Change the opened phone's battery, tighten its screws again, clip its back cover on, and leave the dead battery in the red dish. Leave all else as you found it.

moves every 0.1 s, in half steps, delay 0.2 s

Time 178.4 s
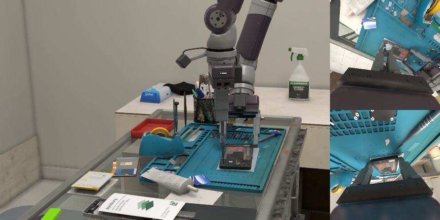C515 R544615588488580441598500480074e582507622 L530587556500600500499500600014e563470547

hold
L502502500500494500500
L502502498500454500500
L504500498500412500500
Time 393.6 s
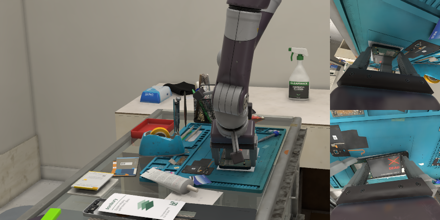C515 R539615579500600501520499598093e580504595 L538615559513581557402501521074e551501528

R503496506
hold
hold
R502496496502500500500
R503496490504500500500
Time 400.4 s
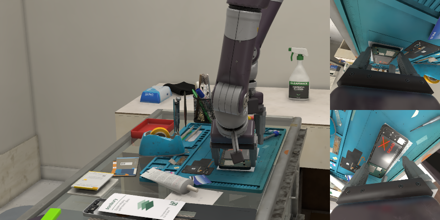C515 R545610572498600492595504530094e584497594 L538615559512582556402501521074e551501528

R523504450481554492500
R516510463486532495500
R509514475492514497500
R503510488496504500500
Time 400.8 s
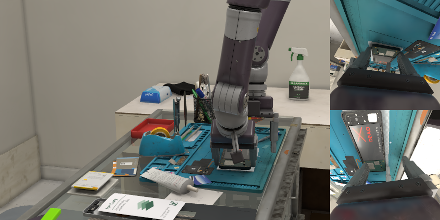C515 R549611562497598480599500483094e586498591 L538615559512582556402501521074e551501528

R502504496
hold
hold
hold
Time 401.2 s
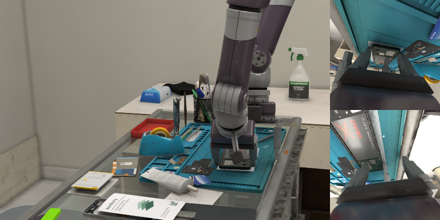C515 R549613559497597478598499480094e586499591 L538615559513582556402501521074e551501528

R502502502
R502508502
R502508502
R502504500
R502502500
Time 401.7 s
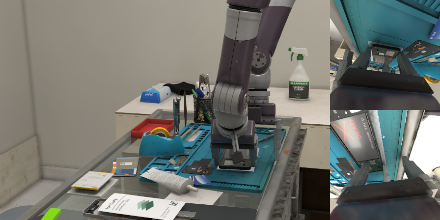C515 R549615560497597478598499480094e585501590 L538615559512582556402501521074e551501528

hold
R504502502
hold
hold
hold
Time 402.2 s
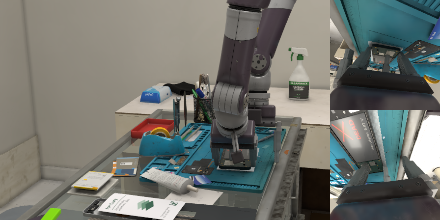C515 R549615560496597478598499480094e585501590 L538615559512582556402501521074e551501528

R504500504
R503500506
R505502509
R505502509
R505502509500500498500
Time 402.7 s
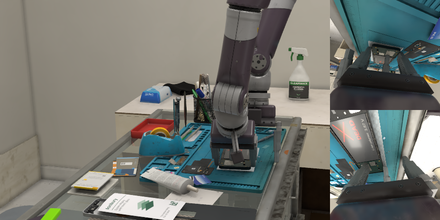C515 R549615560496597478598500480094e586501591 L538615559512582556402501521074e551501528

hold
R503502506
hold
hold
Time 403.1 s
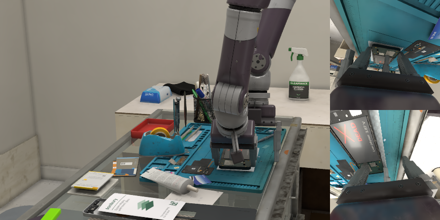C515 R549615561496597477598499481093e585501591 L538615559512582556402501521074e551501528

hold
R505502507
R505500507
hold
R503498506
hold
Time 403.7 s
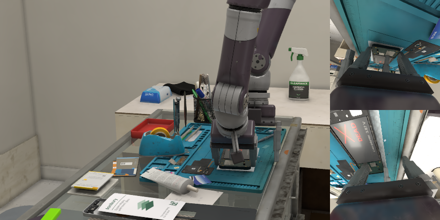C515 R550615561496597477598499481094e585501592 L538615559513582556402501521074e551501528

R506498505
R508498505
R506498503
R502496500
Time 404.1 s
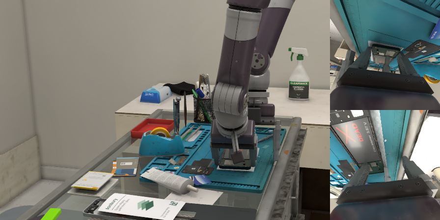C515 R550615561497597477598499481094e586500592 L538615559513582556402501521074e551501528

R502496500
hold
hold
R502496498
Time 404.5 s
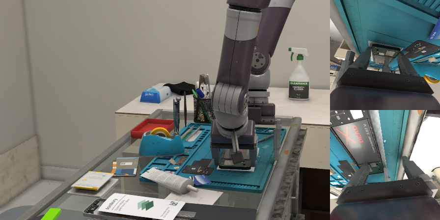C515 R550614561497597478598499480094e585500592 L538615559512582556402501521074e551501528

R501496494
R501498492
R501500492
R500502496
R502502500
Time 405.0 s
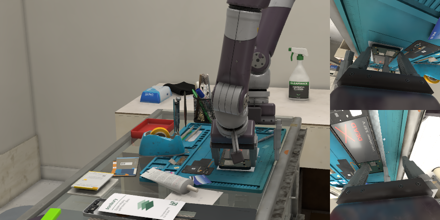C515 R550614560497597478598498480094e585500591 L538615559512582556402501521074e551501528

R502502502
R504502502
R504502502
R504502504
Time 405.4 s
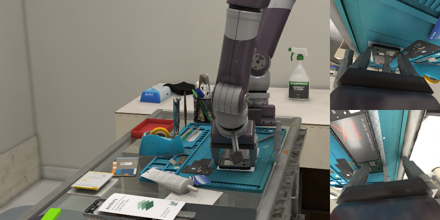C515 R549615560497597478598499480093e585501591 L538615559512582556402501521074e551501528

R503502508
R505502511
R505502511
R505502509
